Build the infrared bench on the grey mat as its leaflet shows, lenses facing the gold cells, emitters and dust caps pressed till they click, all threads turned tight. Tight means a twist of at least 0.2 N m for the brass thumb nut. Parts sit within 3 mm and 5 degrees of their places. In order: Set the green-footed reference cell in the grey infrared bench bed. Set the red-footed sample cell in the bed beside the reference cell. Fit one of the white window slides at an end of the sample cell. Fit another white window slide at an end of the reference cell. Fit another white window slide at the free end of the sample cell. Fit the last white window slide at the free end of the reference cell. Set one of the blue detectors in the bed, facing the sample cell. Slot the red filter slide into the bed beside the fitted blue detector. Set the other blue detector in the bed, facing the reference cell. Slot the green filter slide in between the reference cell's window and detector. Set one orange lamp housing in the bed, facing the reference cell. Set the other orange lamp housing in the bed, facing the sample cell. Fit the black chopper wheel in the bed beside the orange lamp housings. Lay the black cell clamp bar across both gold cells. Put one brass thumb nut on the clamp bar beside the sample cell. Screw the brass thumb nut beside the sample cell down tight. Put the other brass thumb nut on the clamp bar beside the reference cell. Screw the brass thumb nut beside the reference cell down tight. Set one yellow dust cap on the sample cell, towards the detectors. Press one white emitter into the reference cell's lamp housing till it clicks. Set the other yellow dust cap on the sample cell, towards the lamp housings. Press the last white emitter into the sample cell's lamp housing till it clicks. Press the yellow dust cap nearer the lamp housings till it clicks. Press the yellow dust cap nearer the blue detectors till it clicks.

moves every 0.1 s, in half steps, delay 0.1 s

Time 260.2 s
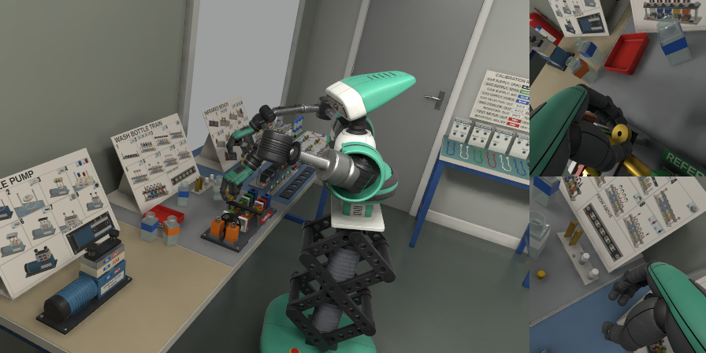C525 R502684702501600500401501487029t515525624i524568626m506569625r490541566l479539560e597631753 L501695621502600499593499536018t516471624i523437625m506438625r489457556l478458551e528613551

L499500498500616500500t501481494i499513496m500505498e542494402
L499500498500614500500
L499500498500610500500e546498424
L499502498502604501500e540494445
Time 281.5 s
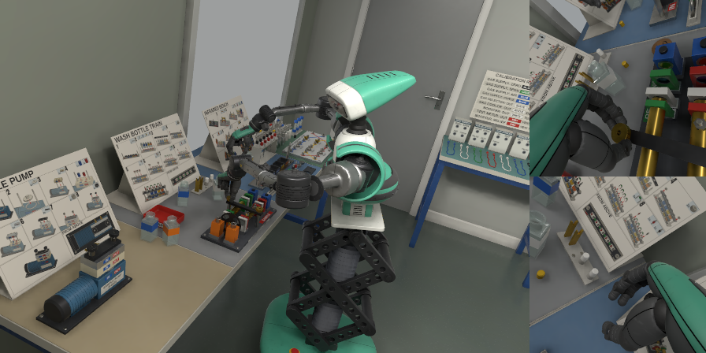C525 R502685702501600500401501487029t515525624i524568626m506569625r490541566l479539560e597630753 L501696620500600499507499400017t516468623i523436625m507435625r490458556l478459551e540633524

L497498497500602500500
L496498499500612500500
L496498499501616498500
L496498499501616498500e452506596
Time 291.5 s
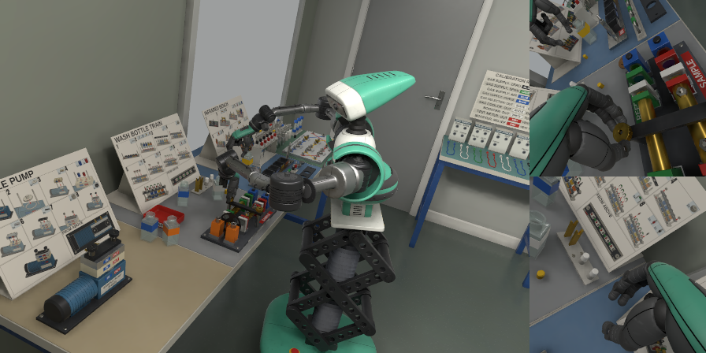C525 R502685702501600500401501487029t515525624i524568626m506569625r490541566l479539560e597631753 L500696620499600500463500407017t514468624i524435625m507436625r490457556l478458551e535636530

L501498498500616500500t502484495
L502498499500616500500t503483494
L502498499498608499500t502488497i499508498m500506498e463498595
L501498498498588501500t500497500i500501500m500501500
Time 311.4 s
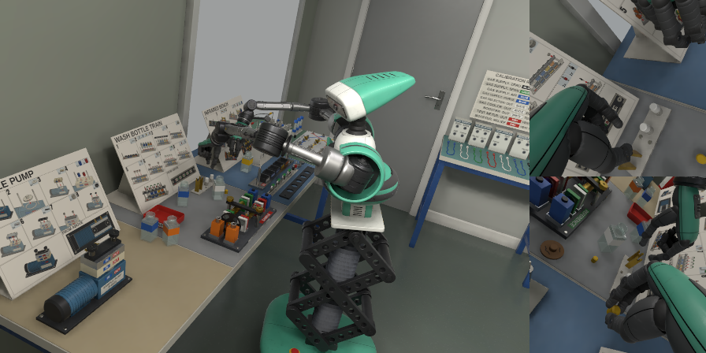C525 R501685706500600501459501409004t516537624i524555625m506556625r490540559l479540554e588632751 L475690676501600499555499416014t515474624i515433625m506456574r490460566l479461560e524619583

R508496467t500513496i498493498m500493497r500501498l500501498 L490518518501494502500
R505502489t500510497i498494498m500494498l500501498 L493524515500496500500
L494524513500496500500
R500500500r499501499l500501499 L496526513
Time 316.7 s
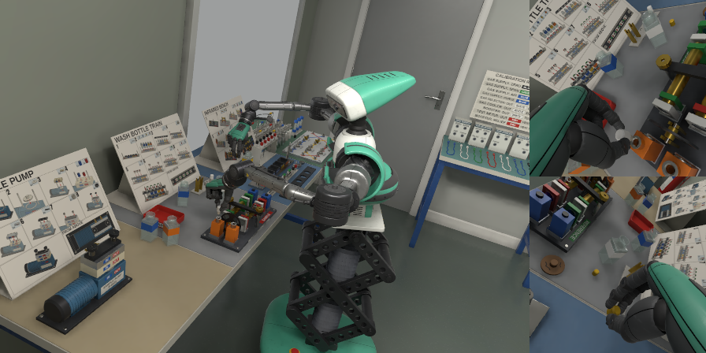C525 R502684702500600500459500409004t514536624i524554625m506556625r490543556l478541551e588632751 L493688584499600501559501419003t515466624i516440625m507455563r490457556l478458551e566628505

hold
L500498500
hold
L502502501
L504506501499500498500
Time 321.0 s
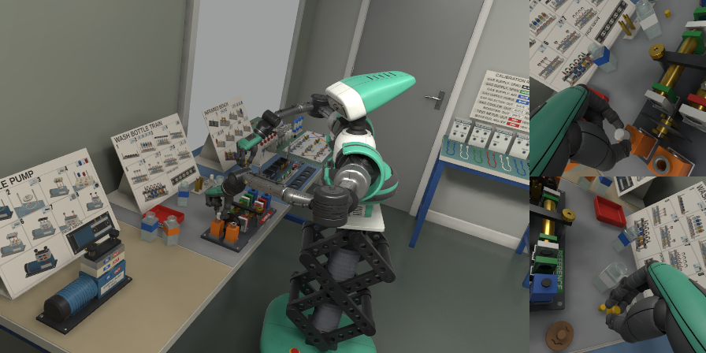C525 R513683666501600500412501453004t515536624i524554625m506556625r490543556l478541551e579627747 L493691583500600500559500420010t516471624i516436625m507456564r490458557l478459552e565629505

R530504386499564502500 L478470544i499499500m500501507r500501506l500501504
R531506384498564501500 L463476574m499500506l500500503
R531510384498564499500e373494359 L454486597i500501500m499499505r500499503l500500502e415460560
R532518386499562498500e390502337 L448490610m500500502r500500502e409462575
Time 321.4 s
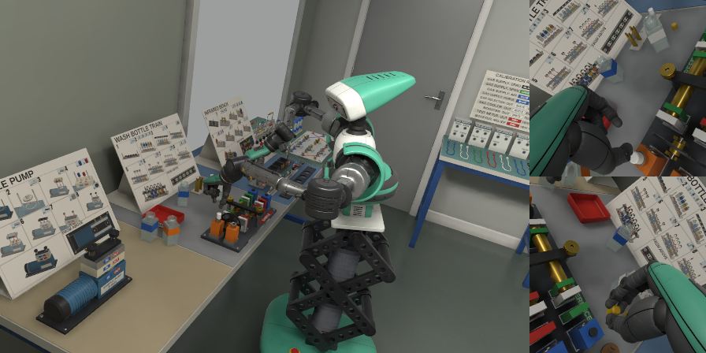C525 R520685642501600500400501497004t515536624i524554625m506556625r490543556l478541551e553626724 L488685595501600500559499419013t515473624i515433625m506457572r490460563l478460557e552623513

R534522387500560500500e413514330 L448492612501500502500m500500502r500500502l501500501e414470585
R532528407500550500500 L448498612m500500501l501500501e423478590
R524530434500536500500 L449500608
R512524466500520500500 L457506594l500501501
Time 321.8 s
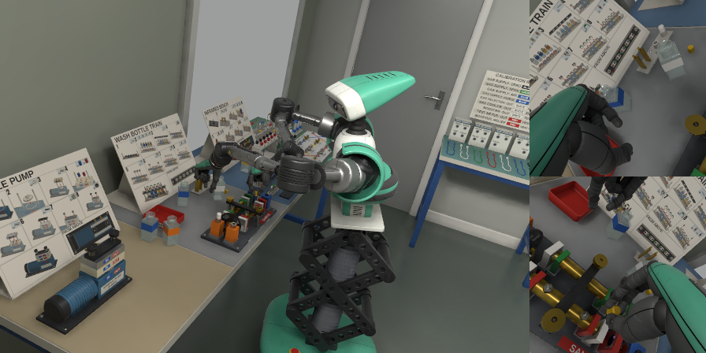C525 R526690621501600500407501536004t515536624i524554625m506556625r490543556l478541551e539630695 L477684618501600500559500419013t515473624i515433625m506457574r490460566l479460558e535618532

R505510489 L468510572
L482508540
hold
R501500498
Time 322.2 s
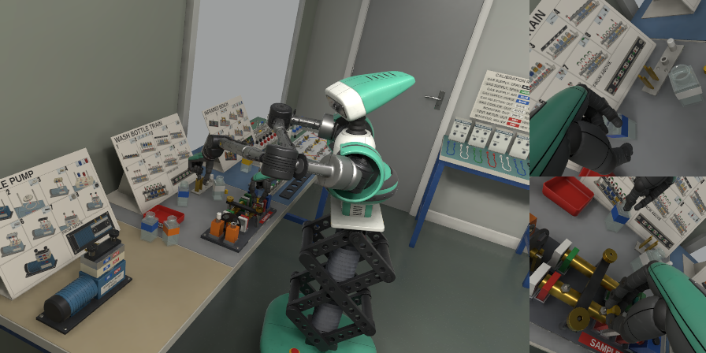C525 R527692619501600500409501541004t515536624i524554625m506556625r490543556l478541551e539631692 L471686631501600500559500419013t515473624i515433625m506457574r490460566l478461559e530619541

L501498498
hold
Rt502515495i498493497
R498500499
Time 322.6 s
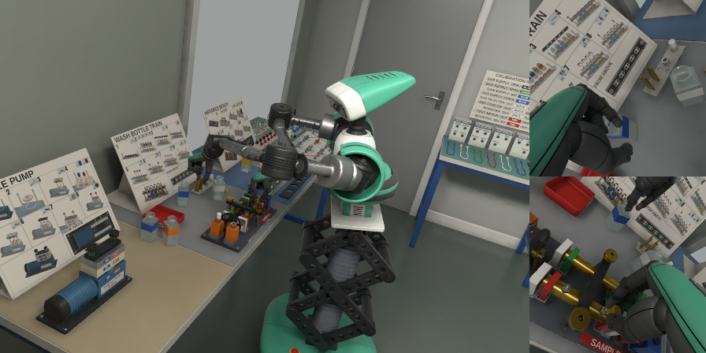C525 R527692618501600500409501541004t515536624i524554625m506556625r490543556l478541551e539631692 L471685631500600500559500419013t515473624i515433625m506457574r490460566l478461559e530619541

R496502499
R492506500498500499500
R492508500
R496508501
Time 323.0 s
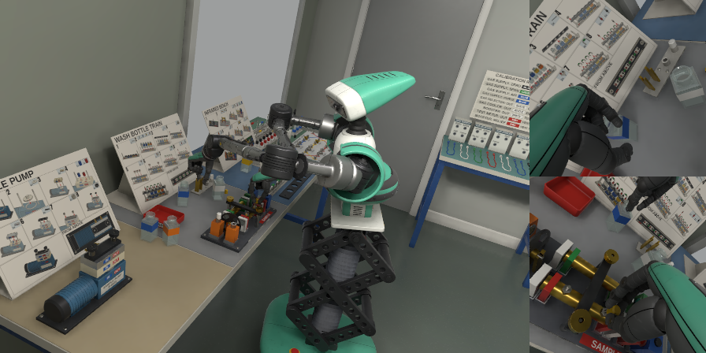C525 R526693618501600499409501541004t515536624i524554625m506556625r490543556l478541551e539632692 L471685631500600500559500419013t515473624i515433625m506457574r490460566l478461559e530619541

R500510500
R500512500
R501512498
R502512499
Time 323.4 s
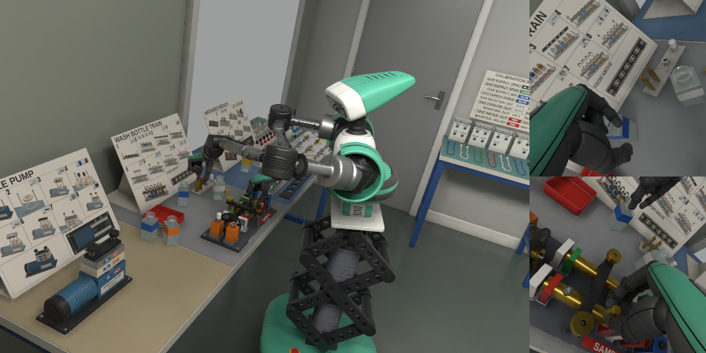C525 R525695618501600499409501541004t515536624i524554625m506556625r490543556l478541551e539633692 L471685631500600500559500419013t515473624i515433625m506457574r490460566l478461559e530619541

R500498500
hold
hold
hold
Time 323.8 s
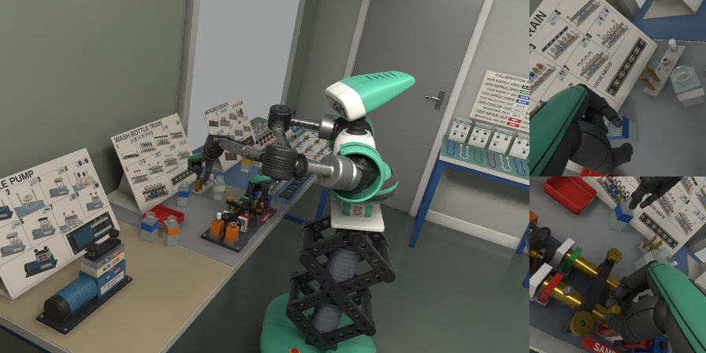C525 R525695618501600499409501541004t515536624i524554625m506556625r490543556l478541551e539633692 L471685631500600500559500419013t515473624i515433625m506457574r490460566l478461559e530619541

hold
hold
R502500499
R504500499
R505500497
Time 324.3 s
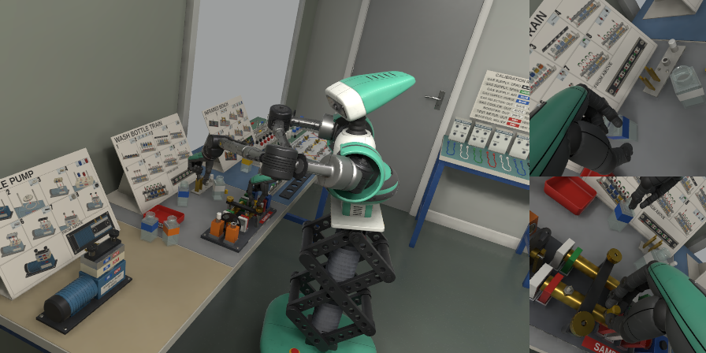C525 R525695618501600499409501541004t515536624i524554625m506556625r490543556l478541551e539633692 L471685631500600500559500419013t515473624i515433625m506457574r490460566l478461559e530619541

R502504499t500516494m499492497
R502508499
R502512499
R502510499
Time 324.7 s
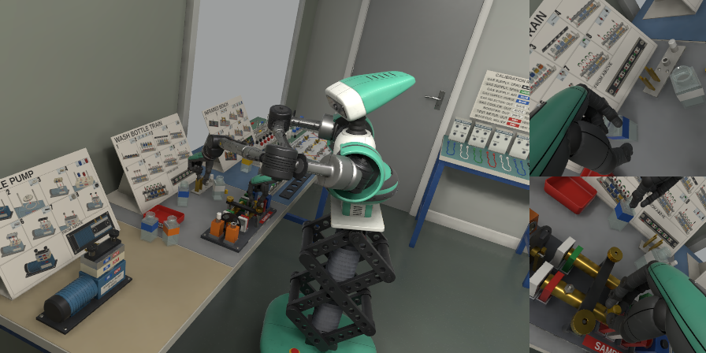C525 R526696618501600499409501541003t514537624i524555625m505556625r490543556l478541551e539634692 L471685631500600500559500419013t515473624i515433625m506457574r490460566l478461559e530619541

hold
R500500500
R501500498t501514495i498492497m500491496
hold
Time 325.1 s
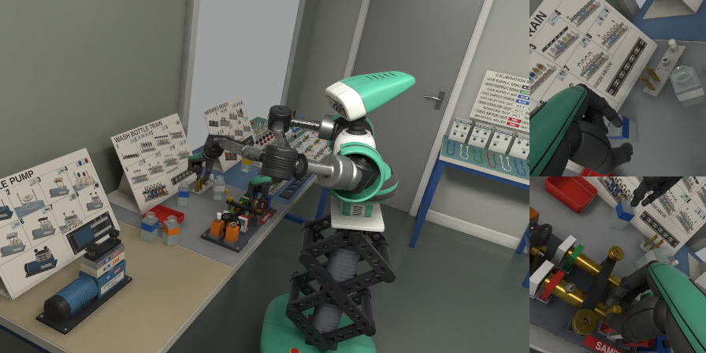C525 R526696618501600499409501541003t514537624i524555625m505556625r490543556l478541551e539634692 L471685631500600500559500419013t515473624i515433625m506457574r490460566l478461559e530619541

hold
hold
hold
Rt501511497i498494498m500493497
R502500499t500504499i499498499m500498499
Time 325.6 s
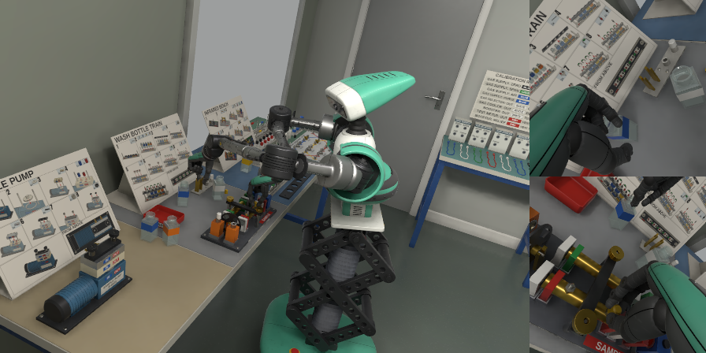C525 R526696618501600499409501541004t514537624i523555625m505556625r490543556l478541551e539634692 L471685631500600500559500419013t515473624i515433625m506457574r490460566l478461559e530619541

Rt500499500i500501500m500501500
Rm500501500
Rt500498500i500501500m500502500
Rt500498500i500502500m500502500
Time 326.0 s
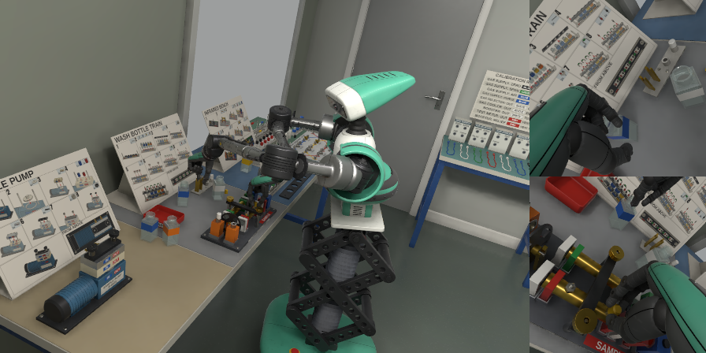C525 R526696618501600499409501541008t514535624i524557625m505559626r490543556l478541551e539634692 L471685631500600500559500419013t515473624i515433625m506457574r490460566l478461559e530619541

Rt500496500i500504500m500504500
R500500500502500501500t500498500
hold
Rt500499500i500502500r500498503l500500502
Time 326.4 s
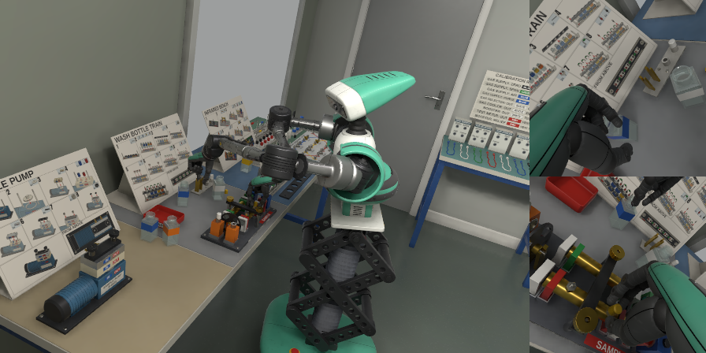C525 R526697618501600500409501541014t514532624i524561625m505562626r490543556l478541551e539634691 L471685631500600500559500419013t515473624i515433625m506457574r490460566l478461559e530619541

R500498500t501499500r500497504l500499503
Rm501500500r500500505l501497504
Rr500500503l501498505
Rl500500503
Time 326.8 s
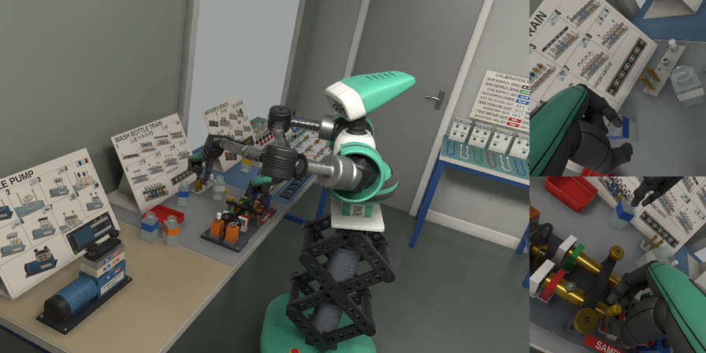C525 R526696618501600500409501541016t515532624i524562625m506563626r490541561l479539556e539634691 L471685631500600500559500419013t515473624i515433625m506457574r490460566l478461559e530619541

Rr500500502l500501503
Rr500500502l500500502
R500496500r500500502
R500474500t500499500r500500502
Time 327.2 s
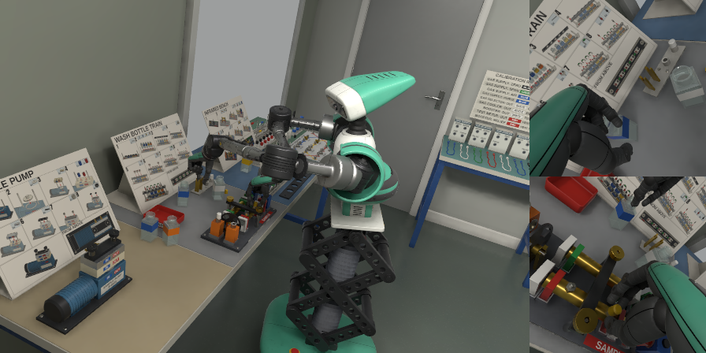C525 R526696618501600500409501541016t515532624i524562625m506563626r490541564l478539559e539634691 L471685631500600500559500419013t515473624i515433625m506457574r490460566l478461559e530619541

R499450504l501500501e502462509
R492442527500496500500e509438534
R482446553500492500500r500499501e518444566
R471458581500488500500
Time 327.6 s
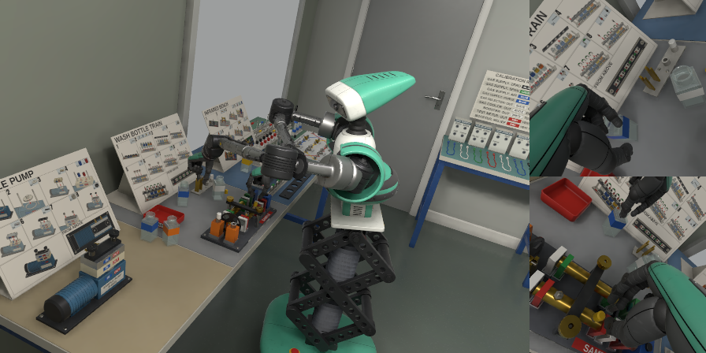C525 R524686623501600500408501538017t515531624i524562625m506563626r490541565l479539560e541624698 L471685630500600501559500419013t515473624i515433625m506457574r490460566l478461559e530619541

R462468604500484500500r500499501
R457474614500482500500
R457478614500484500500
R459484615500484500500
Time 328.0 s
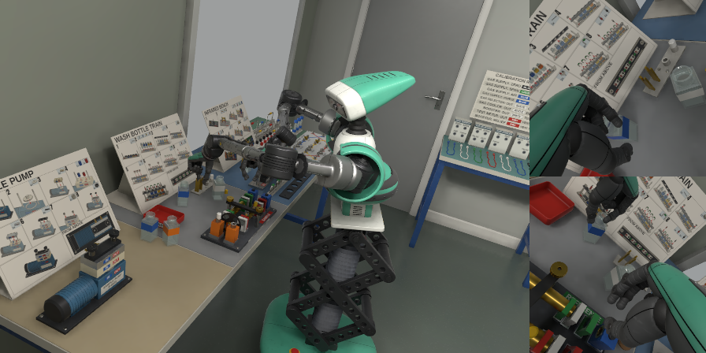C525 R515680646501600499404501527017t515531624i524562625m506563626r490540566l479539560e553622724 L471685631500600500559500419013t515473624i515433625m506457574r490460566l478461559e530619541

R459488615502482501500
R460490618502482501500
R458492617502484501500 L501498504
R458494617502484501500 L503496524
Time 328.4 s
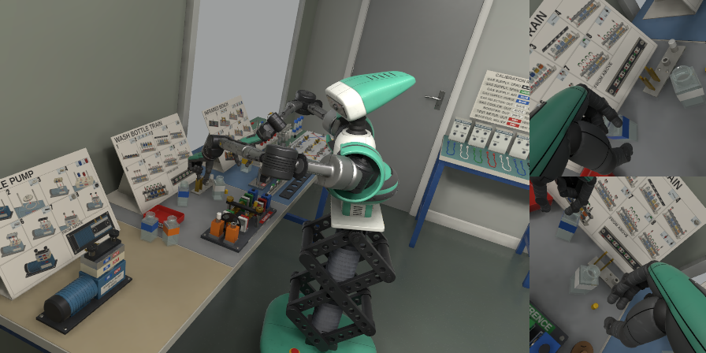C525 R507677670501600500401501514017t515531624i524562625m506563626r490540566l479539560e572626743 L471685631500600500559500419013t515473624i515433625m506457574r490460566l478461559e530619541

R458494617500482500500 L506492550
R458496617500482500500 L511494583
R458498617502482501500e560506524 L512498604e475490582
R458500617502484501500e547502516 L513502615e478490594
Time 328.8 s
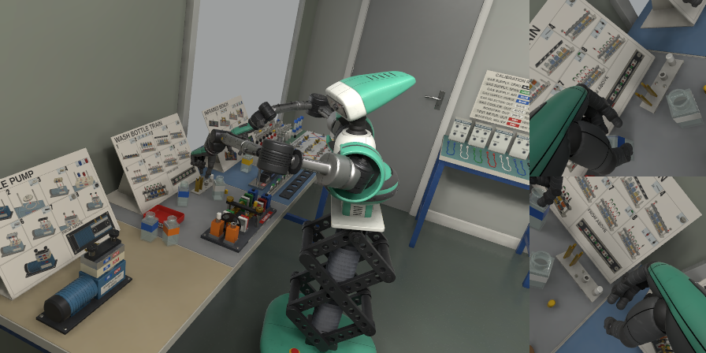C525 R498677695501600500400501501017t515531624i524562625m506563626r490540566l479539560e587628750 L473685647500600500559500419013t515473624i515433625m506457574r490460566l478461559e526618553

R458498617499484502500 L513504617e482500601
R462500614499482502500 L515510615e488510601
R463502608502482501500 L515516615e496514603
R470504587502486501500 L514522613e502524603
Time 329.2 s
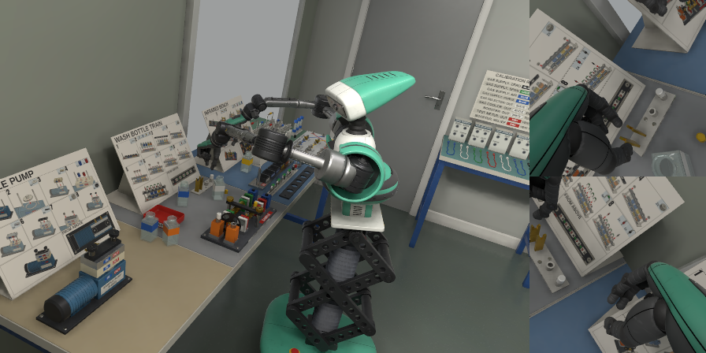C525 R489677719500600500401500489017t515531624i524562625m506563626r490540566l479539560e592629752 L476686671501600500559500419013t515473624i515433625m506457574r490460566l478461559e523619575

R478508560502490501500 L513532608e508536605
R488504532 L511544589e511550587
L508554565e510568564
L503558532e507564533
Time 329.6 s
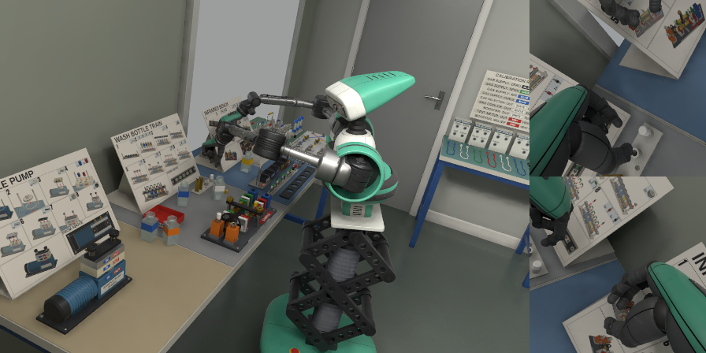C525 R486678727500600500401500485017t515531624i524562625m506563626r490540566l479539560e592630752 L479695691501600500559500419013t515473624i515433625m506457574r490460566l478461559e526630594

L500552508e503552511
L496530499
L501512498
hold
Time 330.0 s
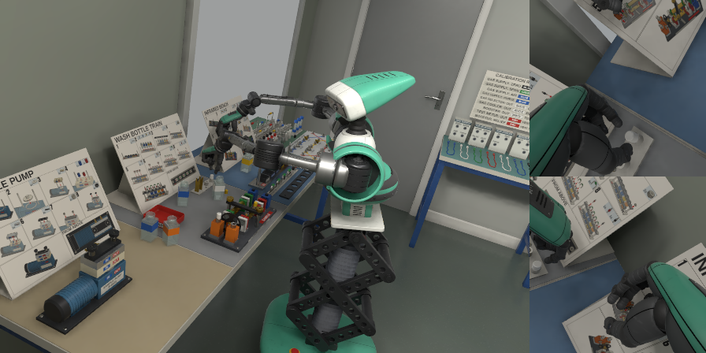C525 R486678727500600501401500485017t515531624i524562625m506563626r490540566l479539560e592630752 L479703692500600501559500419013t516473624i515433625m506457574r490460566l478461559e526637596

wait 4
R501500498 L500500500
hold
hold
hold
L499514504500502500500
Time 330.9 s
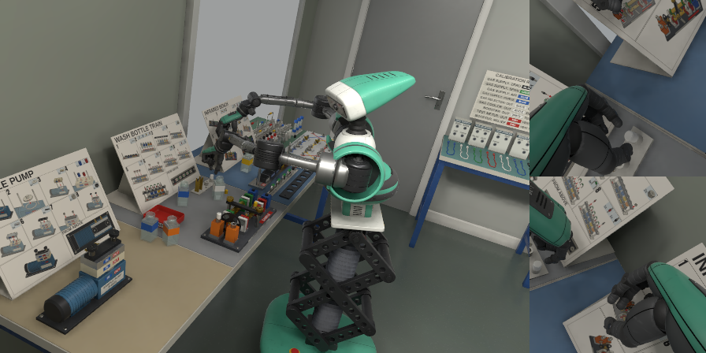C525 R486678727500600501401500485017t515531624i524562625m506563626r490540566l479539560e592630752 L479703692500600501559500419013t516473624i515433625m506457574r490460566l478461559e526637595

L496528505e505534512
L497534503e505538510
L498530499e505530506
L500516500499500502500e503516503
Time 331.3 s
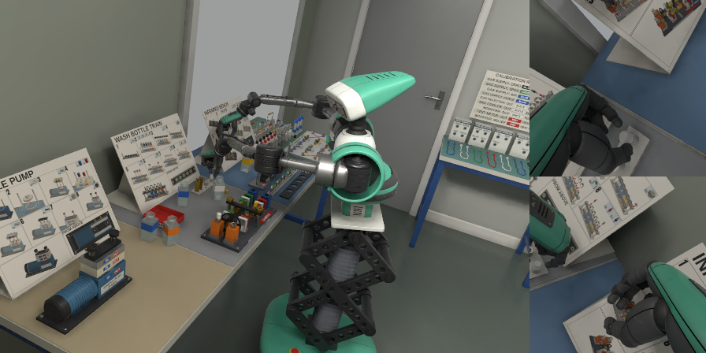C525 R486678727500600501401500485017t515531624i524562625m506563626r490540566l479539560e592630752 L478708693500600500558500419013t515473624i515433625m506457574r490460566l478461559e527643597

hold
hold
hold
Lt500499501i500502500
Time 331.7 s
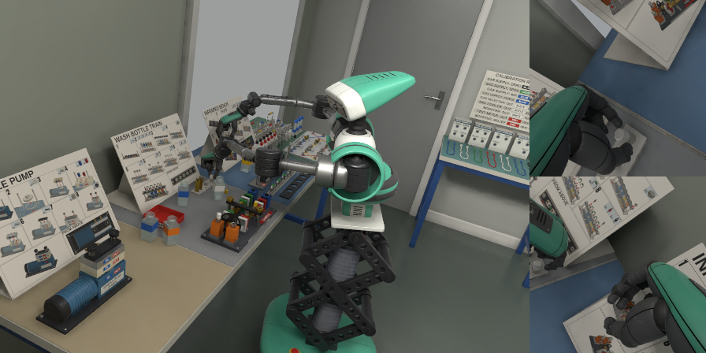C525 R486678727500600501401500485017t515531624i524562625m506563626r490540566l479539560e592630752 L478710693500600500558500419013t515473624i515433625m506457574r490460566l478461559e527644597

Lt499494500i500508500
Lt500497500i500504500
Lt500494499i500506499m500500499r500500499
Lt500499500i500502500m500499500r500500501
Lt500497500i501504500m500500501r500500501
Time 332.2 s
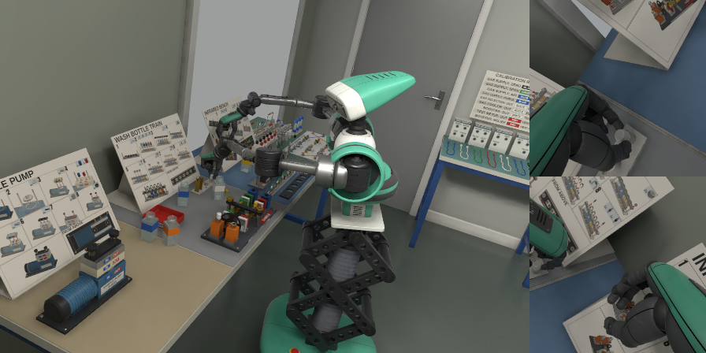C525 R486678727500600501401500485017t515531624i524562625m506563626r490540566l479539560e592630752 L478710693500600500558500419005t515468624i515439625m506457574r490460565l478461559e527644597

Lt500498499i500504499m500500501r499500500
Lt501491497i502510496m500500497r500500497l501500498
Lt501485495i502515494m500500497
Lm500500497r500500497l501499497
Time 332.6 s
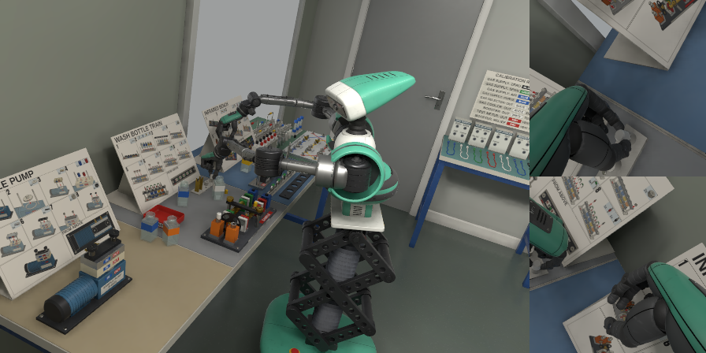C525 R486678727500600501401500485017t515531624i524562625m506563626r490540566l479539560e592630752 L478710693500600500558500419004t515467624i516441625m506456573r490460564l479461558e527644597

Lm500500497r500500497
Lm500500497r500500497l500500498
Lm500500497r500500497l500500498
Lm500500497r500500497l500500498
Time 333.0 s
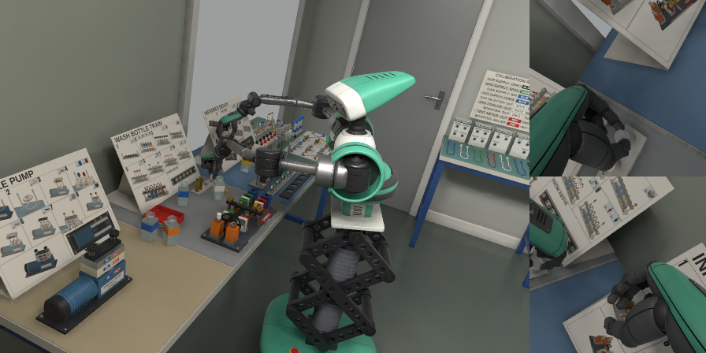C525 R486678727500600501401500485017t515531624i524562625m506563626r490540566l479539560e592630752 L478710693500600500558500419003t515467623i516441625m506456569r490460561l479460555e527644597

hold
Lm500500497r500499497l500499498
L501494498
L501470498t502486495m500500497l500499498e496496493
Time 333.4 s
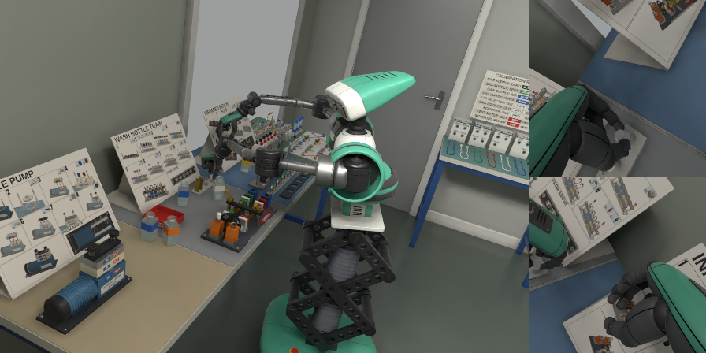C525 R486678727500600501401500485017t515531624i524562625m506563626r490540566l479539560e592630752 L478709693500600500558500419003t515467623i516441625m507456565r490459557l478459552e527644597

L501440496e492486485
L505410485500502500500m500499498r499499499l500499499e486466471
L508394467500504500500e480452450
L515400438501508498500e478452420
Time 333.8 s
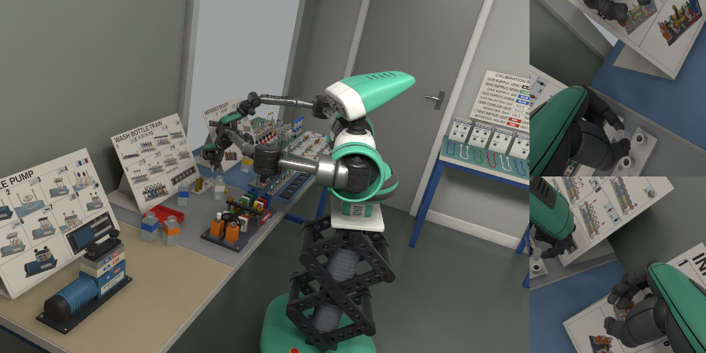C525 R486678727500600501401500485017t515531624i524562625m506563626r490540566l479539560e592630752 L479692690499600500557501418003t515467623i516441625m507455563r490458556l478458551e525637590

R502498494500502500500i500501500 L521420410499512498500r500498499e482462394
R504494474499508502500 L522434392498516499500e490472380
R509494450500514500500 L525452382499516498500e500484377
R515496421500522500500 L526460378501516498500e512488376
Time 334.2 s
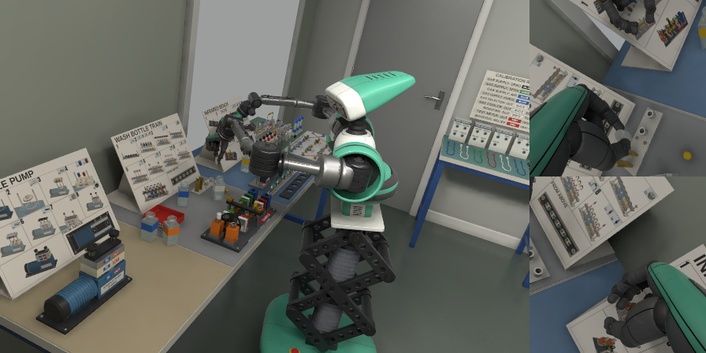C525 R487677722500600500400500490017t515531624i524563625m506563626r490540566l479539560e592630752 L483678669499600500549501413003t515467623i516441625m507455563r490457555l478458551e522631566

R520502399500528500500 L527468375499516498500e522494379
R521510389500532500500 L527474375499518498500e533498383
R521522389500532500500 L528482373499518498500
R518528391499532502500 L525482374499518498500
